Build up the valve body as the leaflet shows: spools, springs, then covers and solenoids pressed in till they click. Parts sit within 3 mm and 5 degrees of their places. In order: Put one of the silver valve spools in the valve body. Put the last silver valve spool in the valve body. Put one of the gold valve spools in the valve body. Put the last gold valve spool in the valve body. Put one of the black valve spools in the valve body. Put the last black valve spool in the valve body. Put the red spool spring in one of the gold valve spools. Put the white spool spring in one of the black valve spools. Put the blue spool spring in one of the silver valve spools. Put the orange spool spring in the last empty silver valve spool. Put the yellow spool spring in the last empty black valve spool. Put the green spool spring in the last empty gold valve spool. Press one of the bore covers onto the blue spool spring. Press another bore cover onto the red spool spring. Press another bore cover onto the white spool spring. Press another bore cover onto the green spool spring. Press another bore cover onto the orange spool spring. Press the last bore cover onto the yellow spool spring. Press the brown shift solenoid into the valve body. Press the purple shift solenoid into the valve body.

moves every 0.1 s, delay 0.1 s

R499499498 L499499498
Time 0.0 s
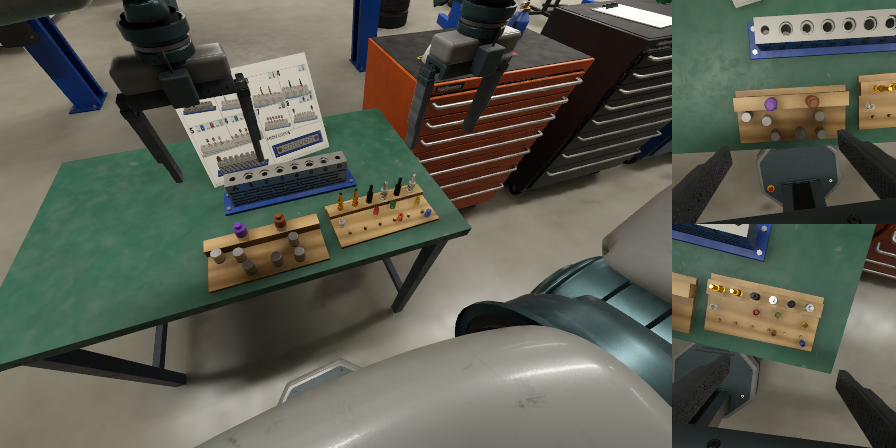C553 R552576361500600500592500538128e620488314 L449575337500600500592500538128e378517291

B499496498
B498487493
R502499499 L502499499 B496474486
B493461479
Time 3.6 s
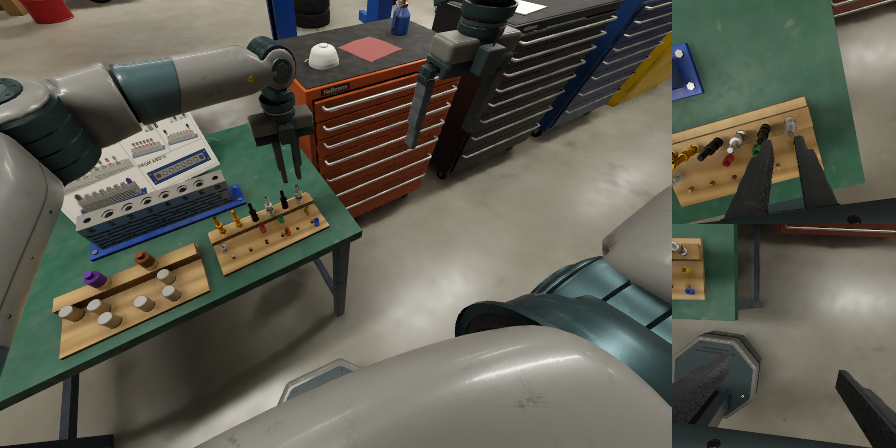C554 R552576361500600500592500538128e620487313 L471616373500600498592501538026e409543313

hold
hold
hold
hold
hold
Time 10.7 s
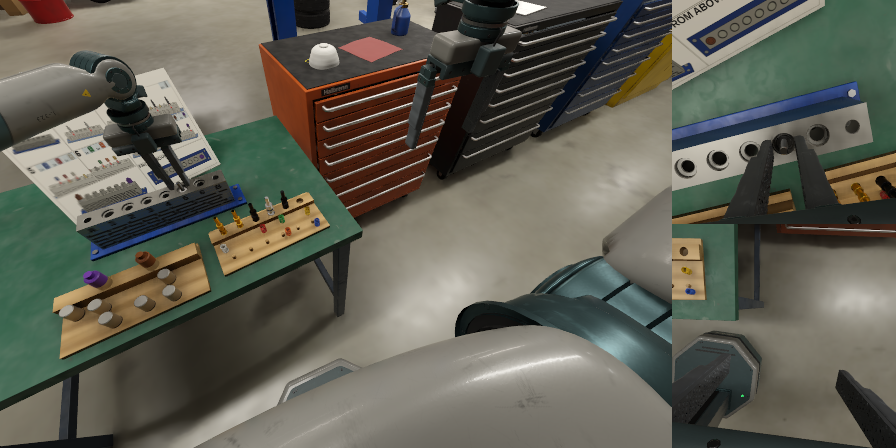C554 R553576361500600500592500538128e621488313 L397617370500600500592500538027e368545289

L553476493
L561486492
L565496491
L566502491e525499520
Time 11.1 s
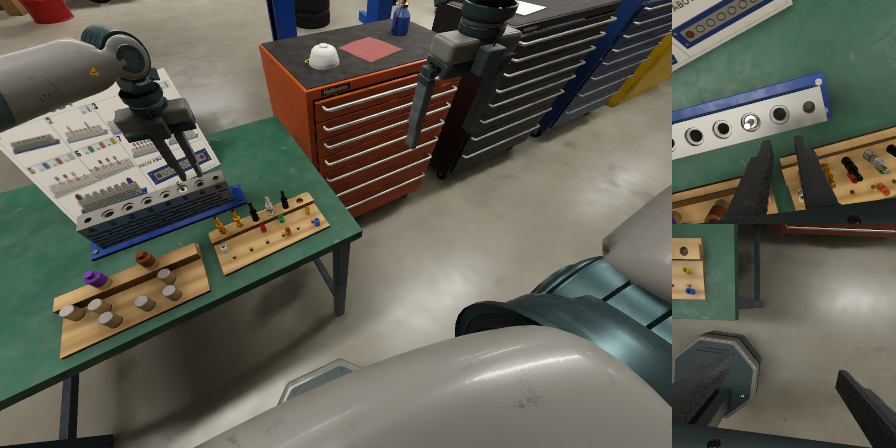C553 R553576361500600500592500538128e620488313 L412609368500600500592500538027e372540293

L566508491e528499521
L565511491e530504522
L561515491e530508521
L555516492
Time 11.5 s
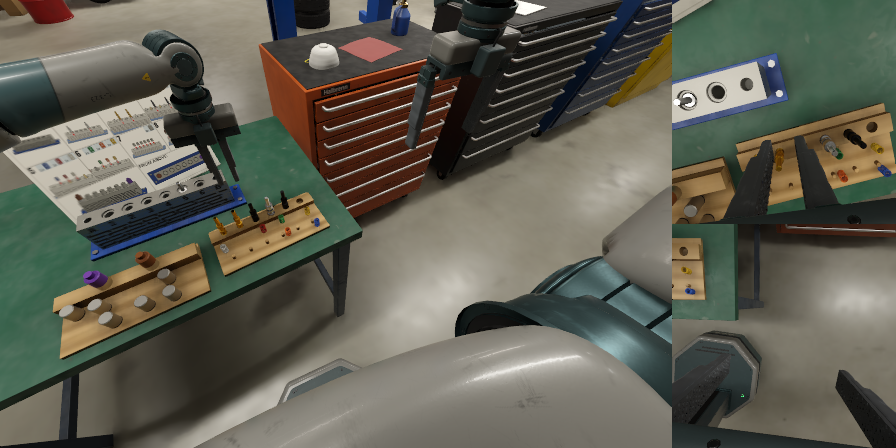C554 R553576361500600500592500538128e620488313 L436611365499600500592501538027e382540300

L542516494
L529514495
L515509496
hold
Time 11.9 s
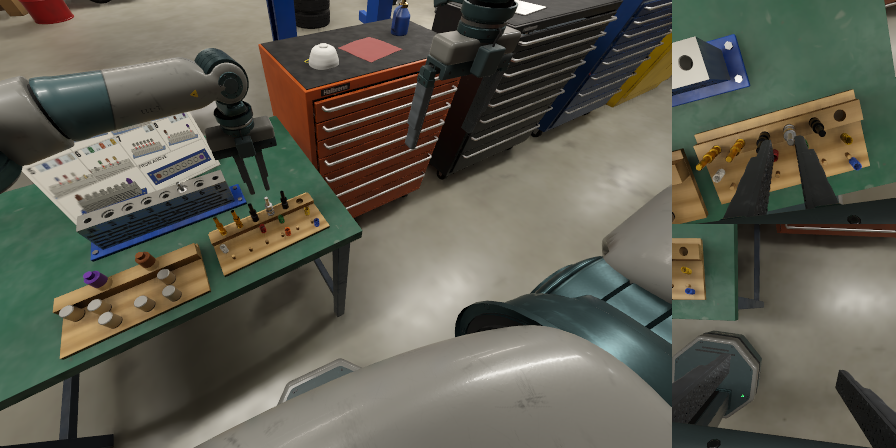C554 R552577361500600500592500538128e620488313 L452617363500600500592500538027e390543305

hold
hold
hold
L500505499
L499511499
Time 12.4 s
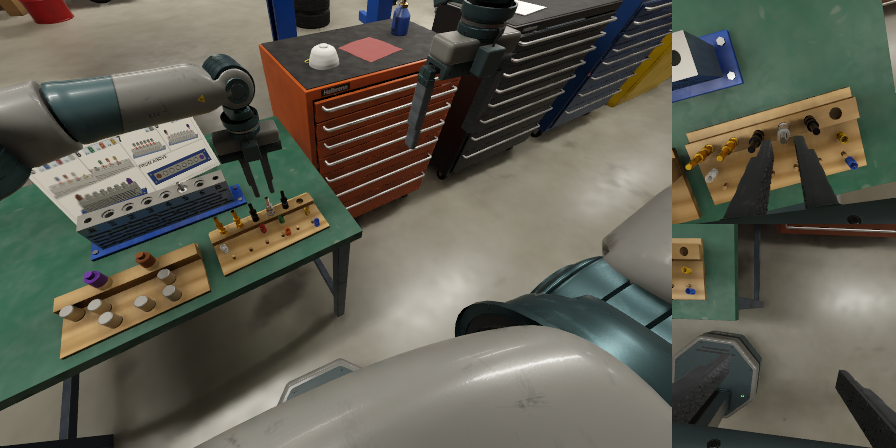C554 R552577361500600500592500538128e620488313 L454618363500600500592500538027e391544306

L499518498
L499521499
L499520498
L500516498
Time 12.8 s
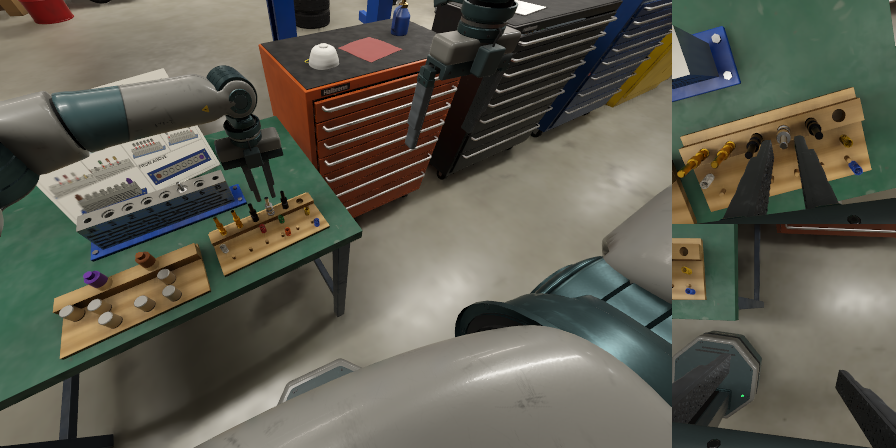C554 R552577361500600500592500538128e620488313 L454622363500600500592500538027e391547306

L500508499
L500503499
hold
L499500499501500500474
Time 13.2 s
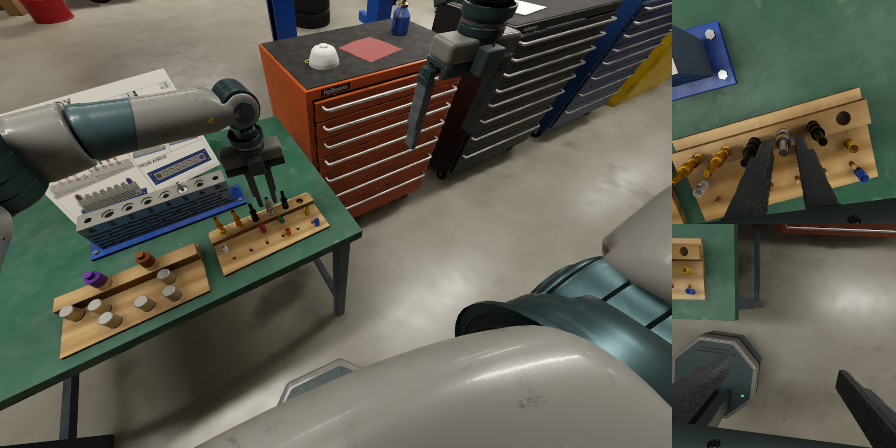C554 R552577361500600500592500538128e620488313 L454628363500600500592500538027e391550306

hold
hold
hold
L500499498
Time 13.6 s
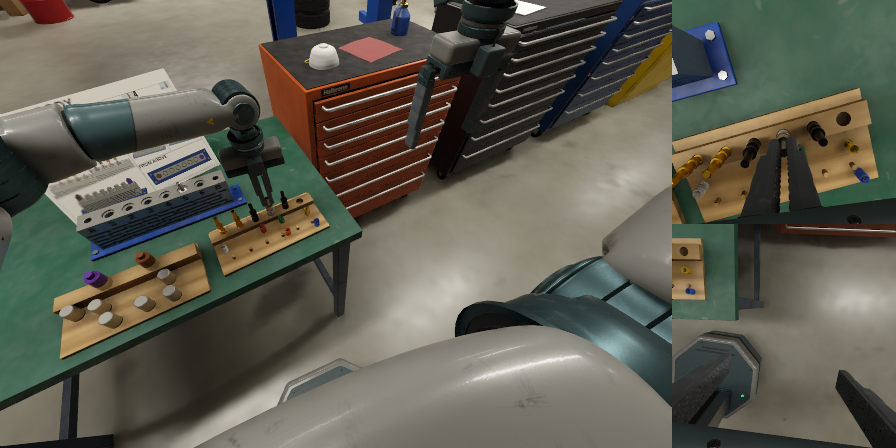C554 R552577361500600500592500538128e620488313 L454628363500600500592500538009e391550306

hold
hold
L499487499
L499474499
L496455499500498500500
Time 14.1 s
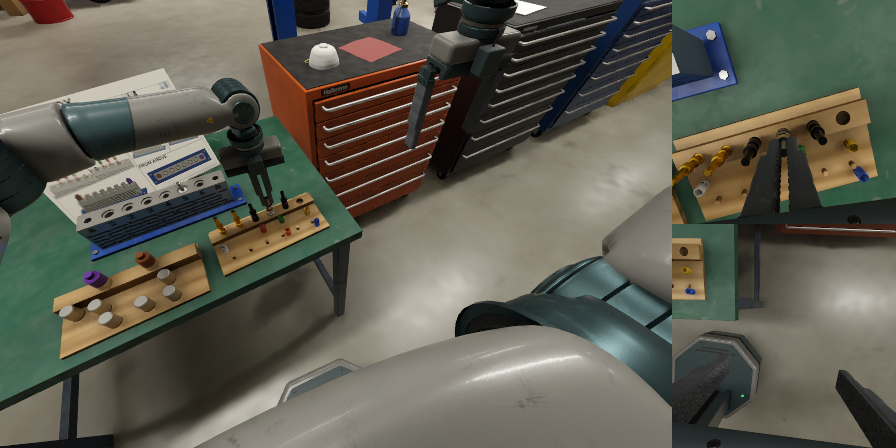C554 R552577361500600500592500538128e620488313 L454626363500600500592500538009e391549306

L492444497500496500500
L479441495499493500500
L465446493499491500500
L450457491500490500500
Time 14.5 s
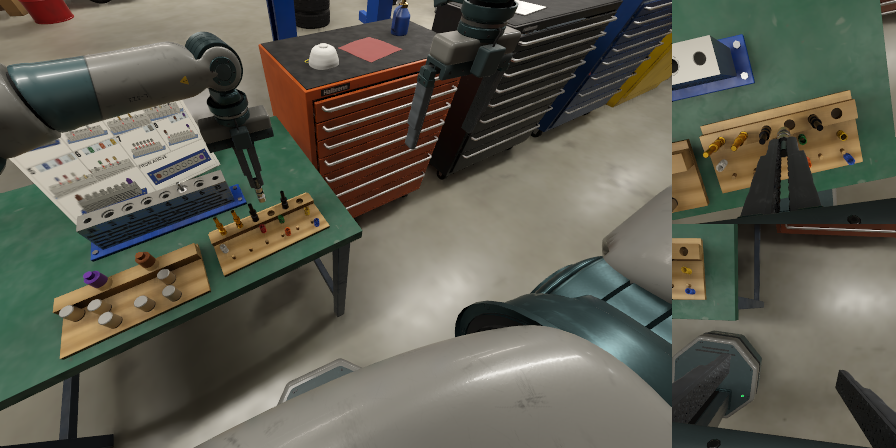C554 R552577361500600500592500538128e620488313 L451610362500600500591500542009e388540304

L441468490500490500500
L435480488500491500500e463490470
L432488488500491500500e464494469
L431494488500491500500
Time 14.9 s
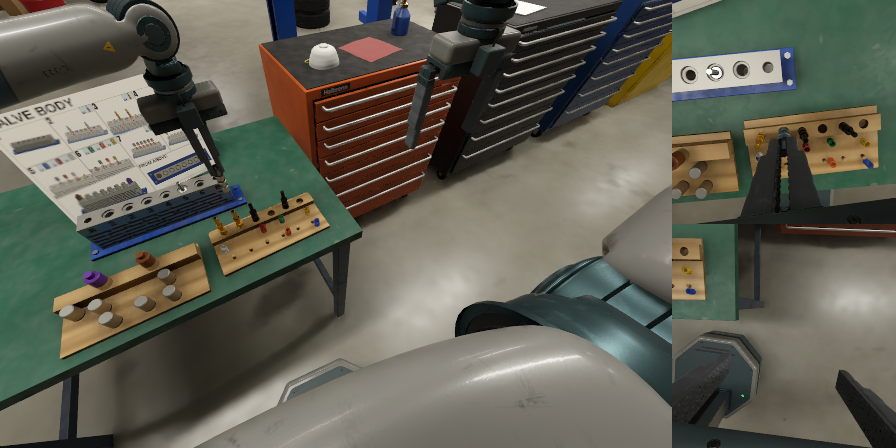C554 R552576361500600500592500538128e620488313 L429597359500600501584500554009e376533295

L431498488499490500500
L431501488500490500500
L431505488500490501500
L432507488500491501500
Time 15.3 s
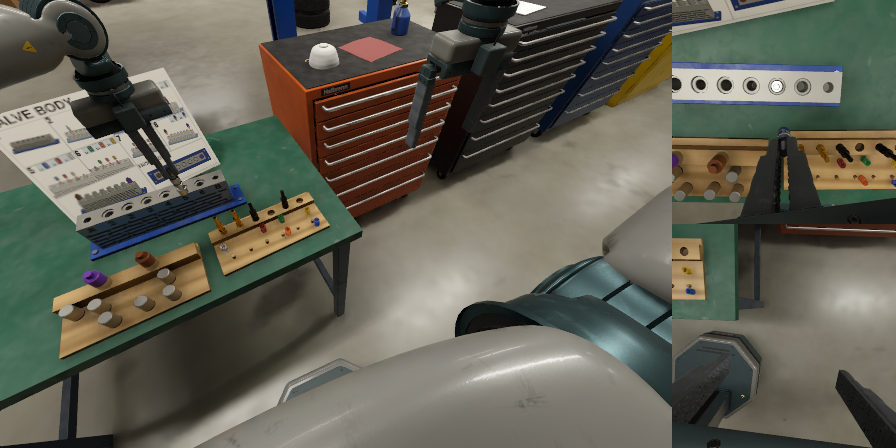C554 R553576361500600500592500538128e620488313 L405596356501600500577499563009e364533283

L432508489500491501500
L432510489500490500500e480507474
L433511489500490500500
L436511489500491500500
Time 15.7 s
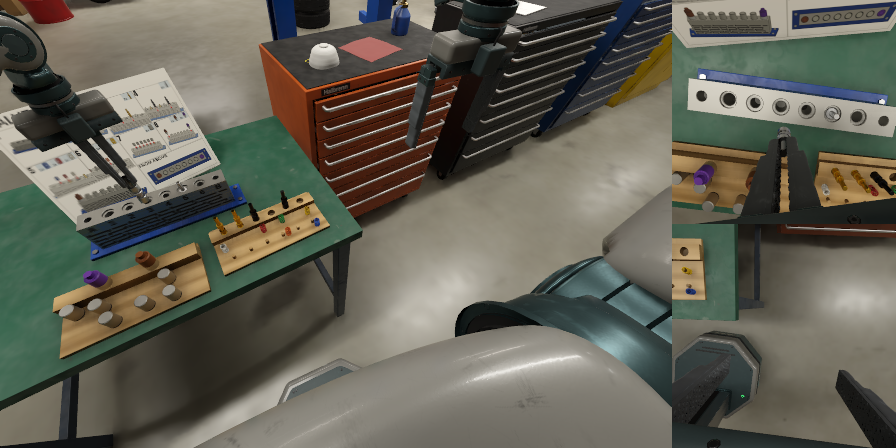C553 R553576361500600500592500538128e621488313 L381600352501600500569500572009e355536272

L441511489500492501500
L453508491500493501500
L466506493500495501500
L482503496
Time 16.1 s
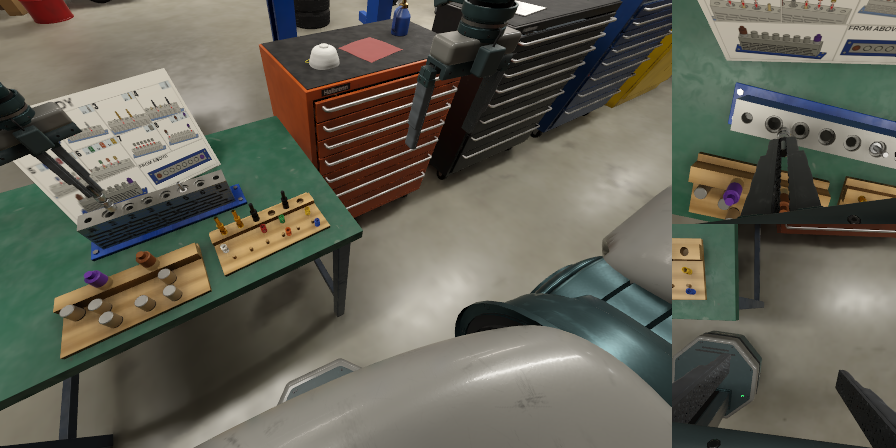C553 R553576361500600500592500538128e621488314 L363604350501600500563500578009e350539265

L492501498
hold
hold
hold
hold
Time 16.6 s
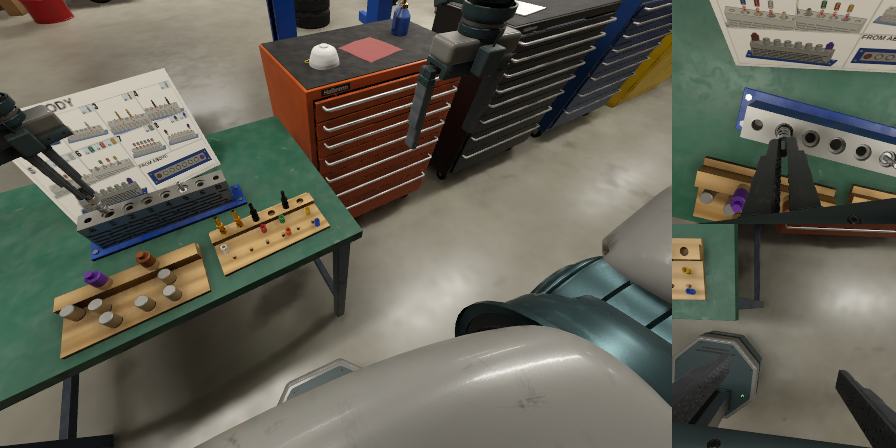C553 R553576361500600500592500538128e621488314 L358605349500600500561500579009e349540264

hold
L501499499
hold
L501499499
L501499499
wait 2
L500504499
L500509498
L500514498
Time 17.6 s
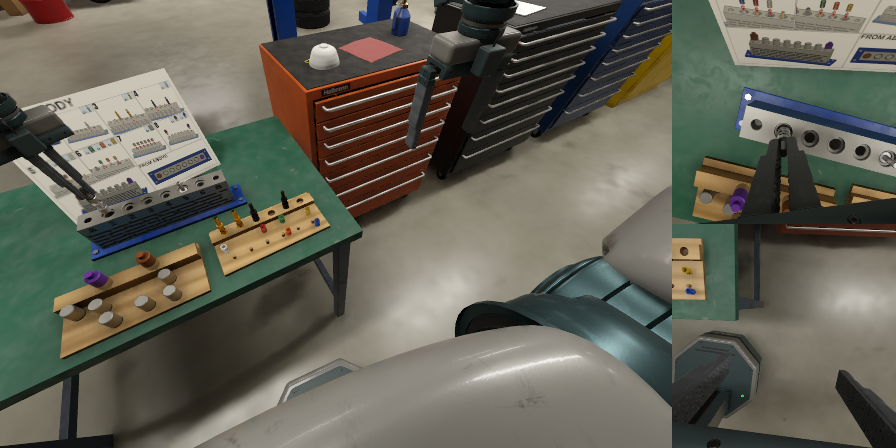C553 R553576361500600500592500538128e621488314 L358605349500600500561500579009e349540264

L500518499
L500524499
L500530499
L500528499
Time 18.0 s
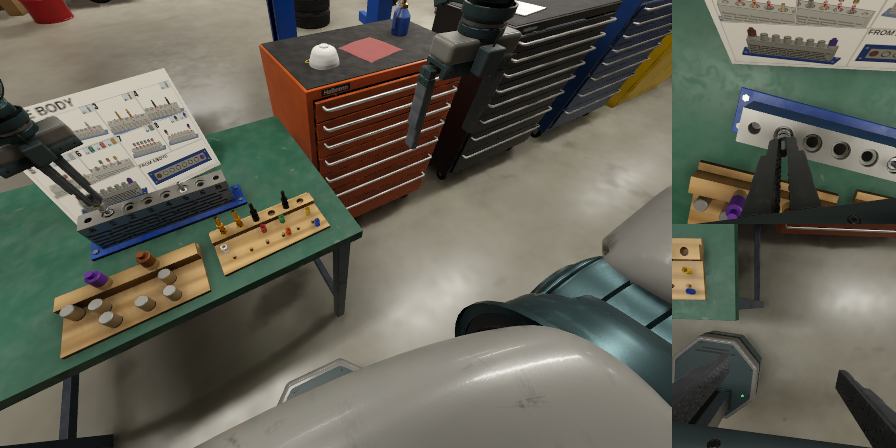C553 R553576361500600500592500538128e621488314 L358612349500600500561500579009e349543264

L500522499501500500518
L501512499
hold
hold
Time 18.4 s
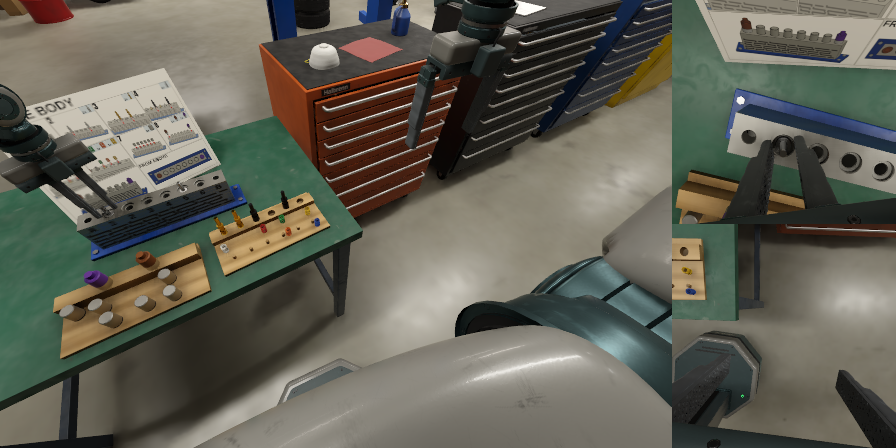C553 R553576361500600500592500538128e621488313 L358620349500600500561500579026e349547264

hold
hold
L500489499
L503479499
L516470499e503483504
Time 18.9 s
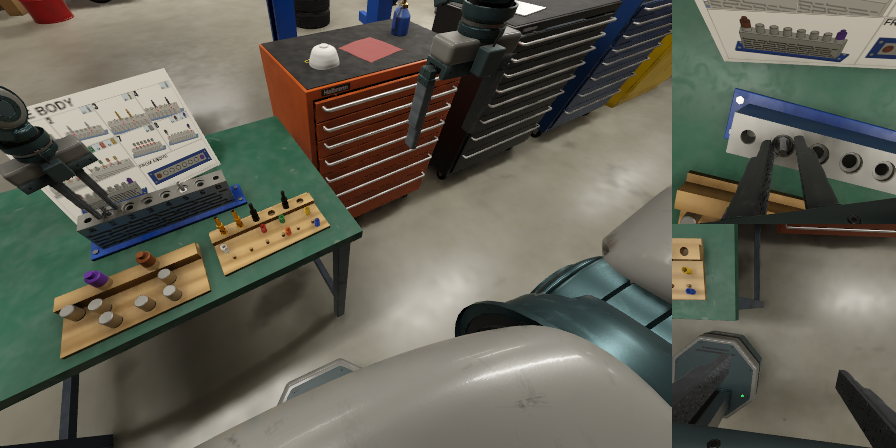C553 R553576361500600500592500538128e621488314 L358620349500600500561500579027e349547264

L533469500
L549475501
L558484501
L563492502
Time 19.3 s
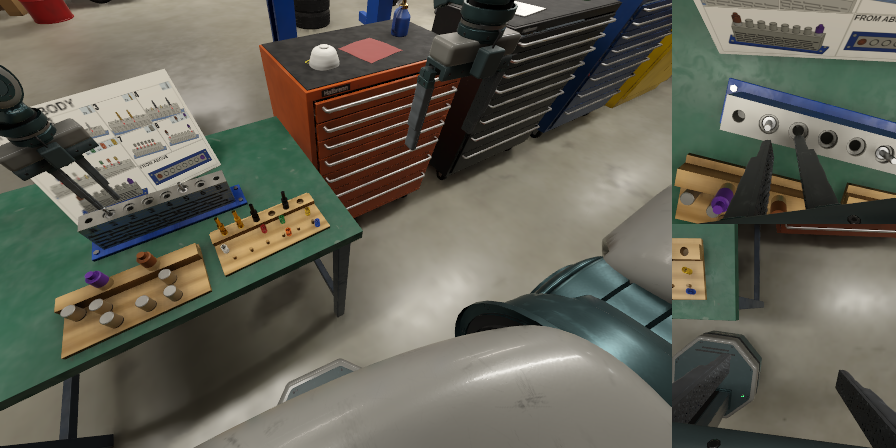C553 R553577361500600500592500538128e621488314 L368611349500600501561500579027e350542265

L564497502
L564500502
L563503501e520498528
L564505501
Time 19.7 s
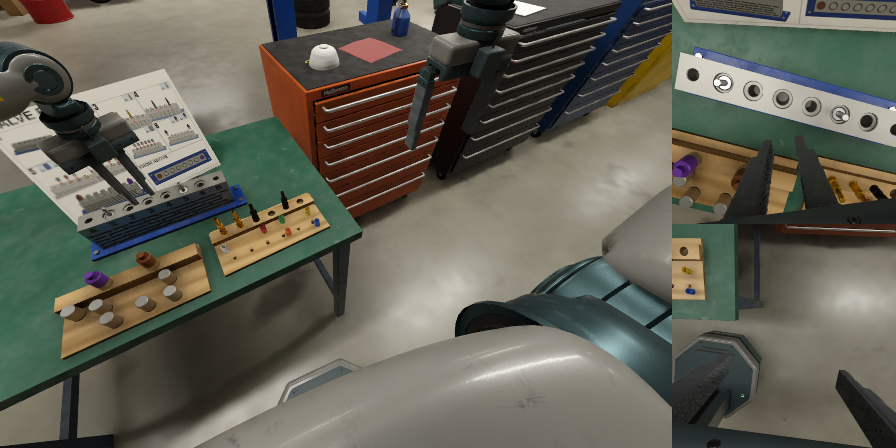C553 R553577361500600500592500538128e620488314 L390609350500600500561500579027e354541272

L563507501
L563508502
L561511502
L557513501
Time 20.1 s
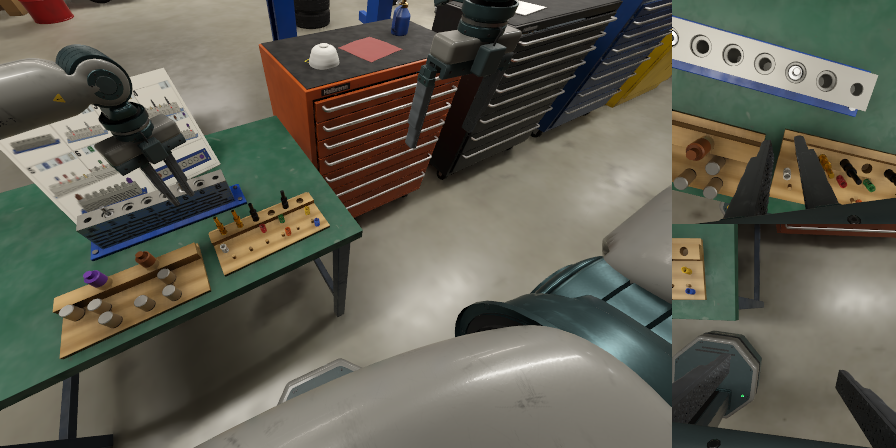C553 R553576361500600500592500538128e620488313 L412611351500600500561500579027e362540282

L551515501
L540514500
L528511500
L515506499
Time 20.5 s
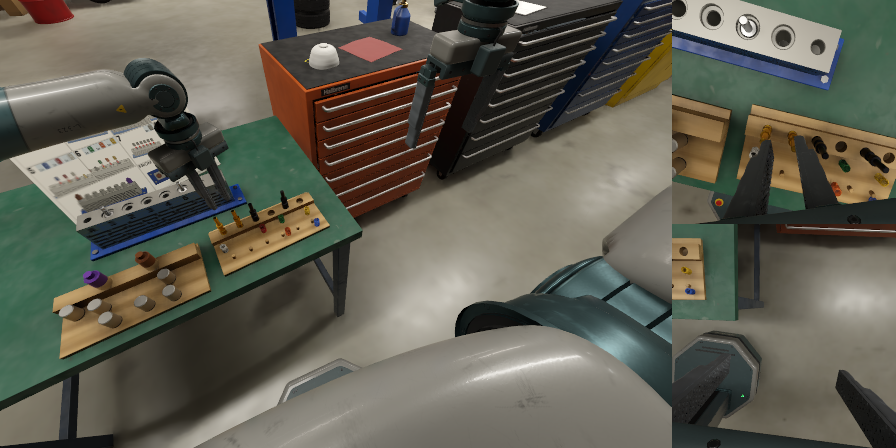C554 R553576361500600500592500538128e620488313 L431616352500600500561500579027e371543291

hold
hold
hold
hold
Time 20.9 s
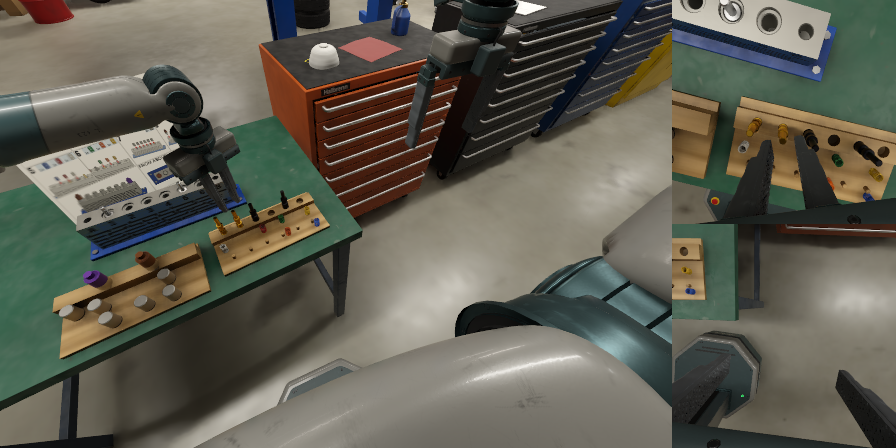C553 R553576361500600500592500538128e620488313 L434618352500600500561500579027e373544293

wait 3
L498500498
hold
hold
L500499499
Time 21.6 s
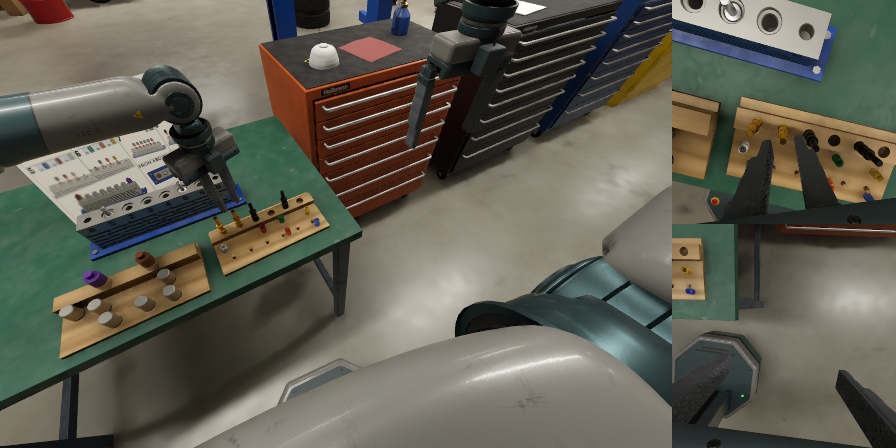C554 R553576361500600500592500538128e620488313 L434618352500600500561500579027e372544293

hold
hold
L499505499e502501502
L499511498
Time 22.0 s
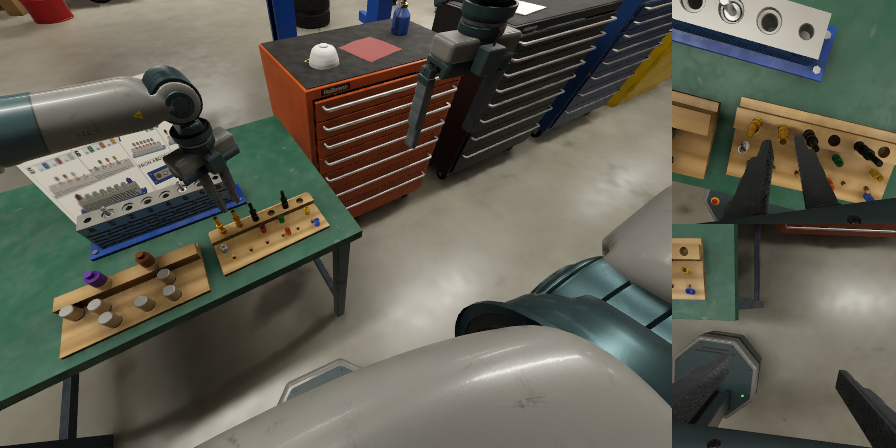C554 R553576361500600500592500538128e620488313 L434618352500600500561500579027e372544293

L499518498
L500521498
L500519499
L500516499
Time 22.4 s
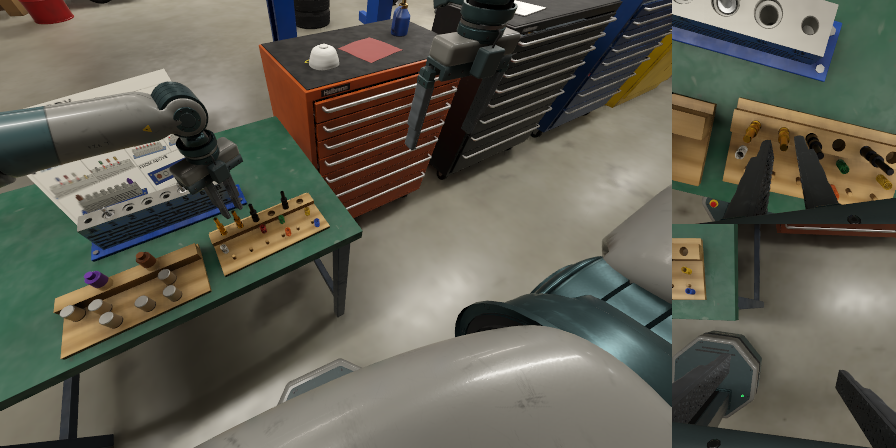C554 R553577361500600500592500538128e620488314 L434625352500600500561500579027e373547293

hold
hold
hold
L499500498500500500474
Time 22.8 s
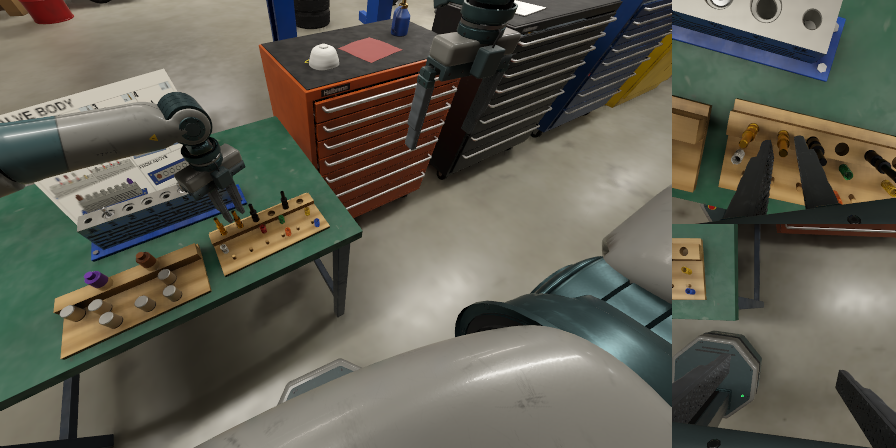C554 R553577361500600500592500538128e620488314 L434628352500600500561500579027e373549293

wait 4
L500499499
hold
hold
L500489499
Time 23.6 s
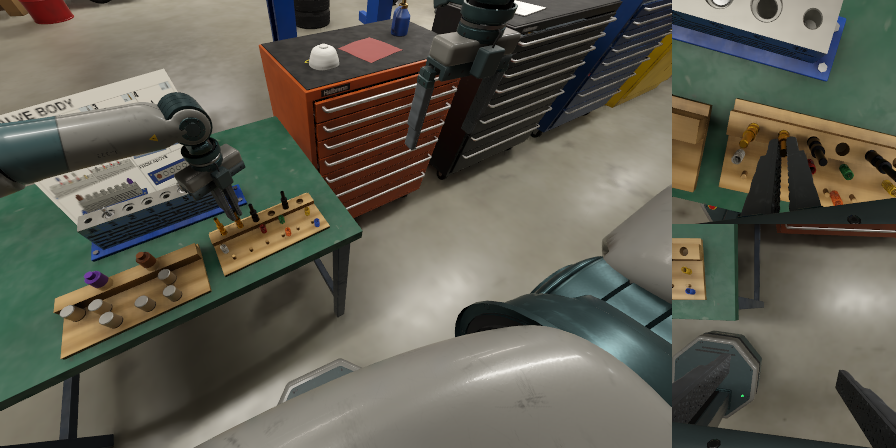C554 R553577361500600500592500538128e620488314 L434628352500600500561500579009e373549293

L498477499
L493461501
L484451502
L470452506
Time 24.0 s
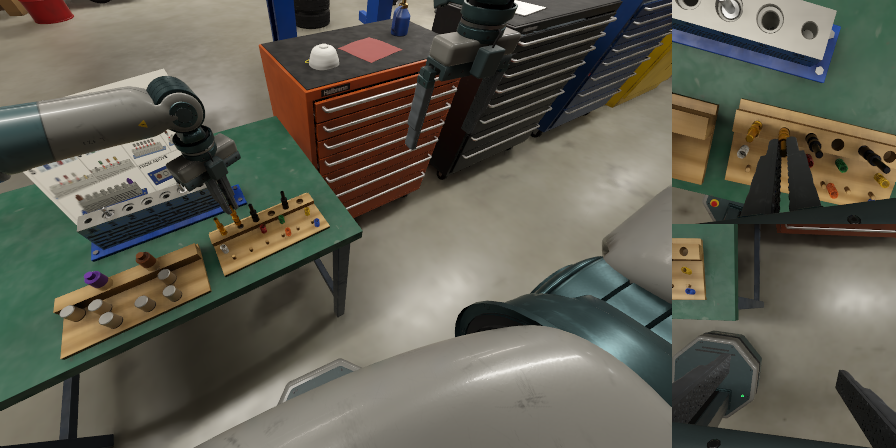C554 R553577361500600500592500538128e620488313 L433620352500600500561500579009e372546293

L457459510
L447469513
L441478514
L439485515
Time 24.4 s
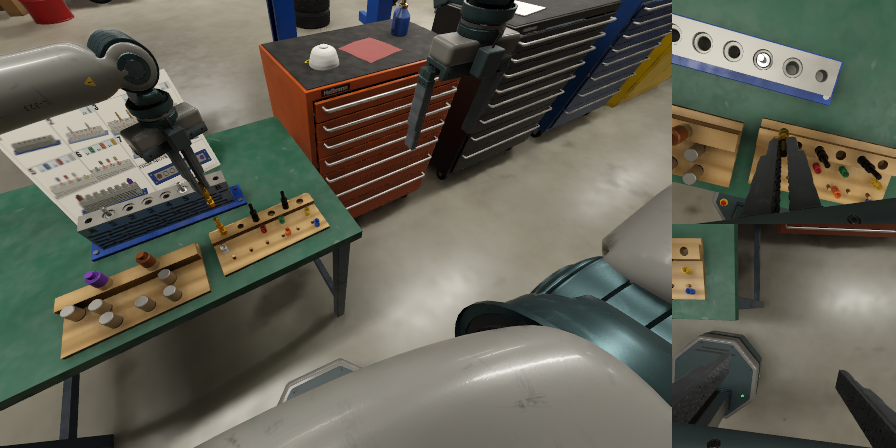C553 R553577361500600500592500538128e620488314 L418606356501600500561500579009e368539288

L438491515
L441496514
L446501513e496501496
L458504510
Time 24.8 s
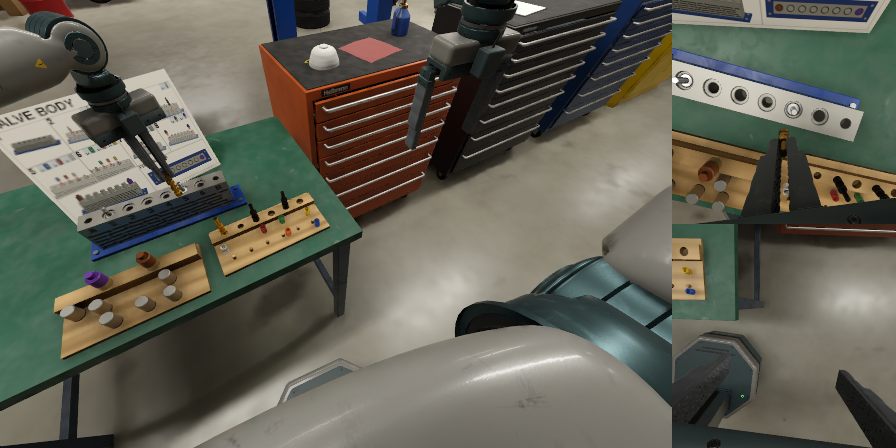C553 R553577361500600500592500538128e620488314 L397603362501600500561500579009e363538284

L470504507
L483503503
hold
hold
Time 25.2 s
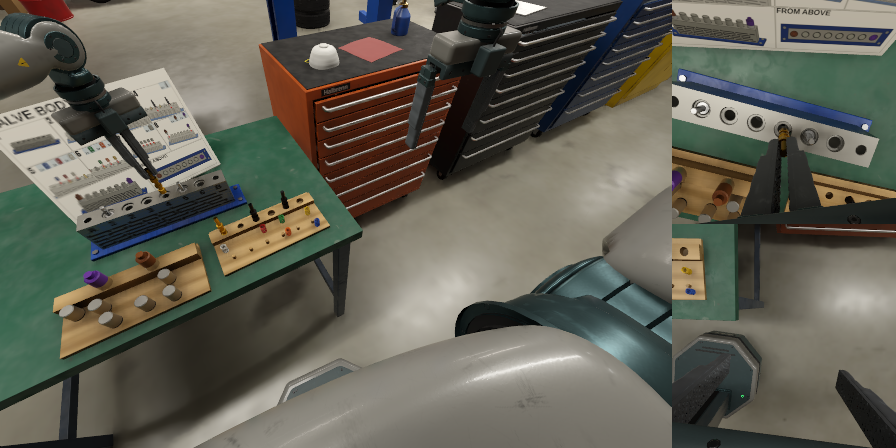C554 R553576361500600500592500538128e621488313 L387604364500600500561500579009e363538282

hold
hold
L500504498
L500510498
L499515498
